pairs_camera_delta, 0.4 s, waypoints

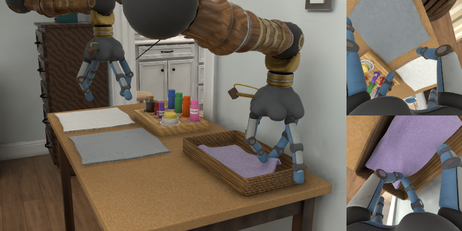R 240 100 950, -3 95 31, 95 -6 30, 1, tips 0 -18 177, 116 0 177, 0 2 178, -115 0 177. L -214 -71 1235, 0 96 27, -82 16 -55, 95, tips 0 57 179, 146 0 157, 0 -57 179, -144 0 159. Base. Camera 408, 0 -96 -27

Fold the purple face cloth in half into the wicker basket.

R: position x=-2 y=+0 z=-1 rotation rx=+0.0 ry=+0.0 rz=+0.1 grip=-1 thumb thumb_x=+0 thumb_y=+10 thumb_z=-5 index index_x=+0 index_y=+0 index_z=+0 middle middle_x=+0 middle_y=-19 middle_z=-12 ring ring_x=+0 ring_y=+0 ring_z=+0 | L: position x=+0 y=+0 z=+0 grip=+1 thumb thumb_x=+0 thumb_y=-1 thumb_z=+0 middle middle_x=+0 middle_y=+1 middle_z=+0 ring ring_x=-3 ring_y=+0 ring_z=-2 | base forward=+0 left=+0 turn_left=+0.0
